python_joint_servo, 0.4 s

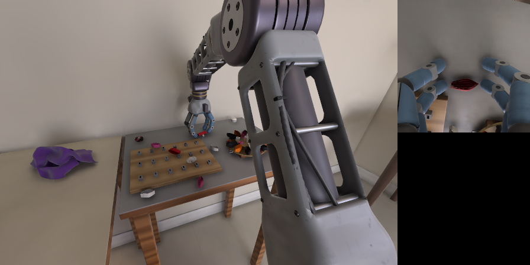R joints 4 30 82 -2 67 74, 924 -53 17, 1 -3 -100, 21 -98 3, 52, tips 18 -34 147, 18 34 147, -18 34 146, -18 -34 146. Torso joints 125. Base. Head -19 28. Camera 327 160 344, 83 -29 -47, -33 -94 0
arm.servo_j([0.076, 0.526, 1.427, -0.028, 1.172, 1.289])
arm.gripper.move(0.052)
arm.move_thumb(0.018, -0.034, 0.147)
arm.move_index(0.018, 0.034, 0.147)
arm.move_middle(-0.018, 0.034, 0.146)
arm.move_ring(-0.018, -0.034, 0.146)
torso.move(0.125)
base.move(0.000, 0.000, 0.000)
head.move(-0.334, 0.489)

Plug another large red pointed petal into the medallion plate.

arm.servo_j([0.076, 0.527, 1.429, -0.028, 1.170, 1.315])
arm.gripper.move(0.041)
arm.move_thumb(0.018, -0.029, 0.147)
arm.move_index(0.018, 0.029, 0.147)
arm.move_middle(-0.018, 0.029, 0.146)
arm.move_ring(-0.018, -0.029, 0.146)
